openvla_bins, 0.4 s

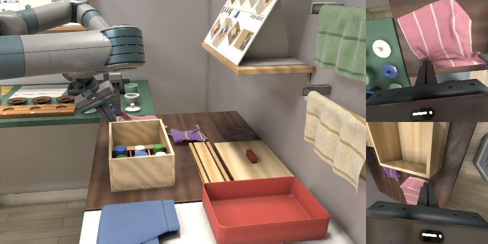R -233 20 1298, 41 73 55, -90 43 9, 2. L -259 -44 1465, 0 94 35, 19 35 -92, 2. Base. Camera 532, 0 -94 -35

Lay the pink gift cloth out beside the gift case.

114 143 130 129 131 122 1 115 143 130 128 128 128 6 128 128 128
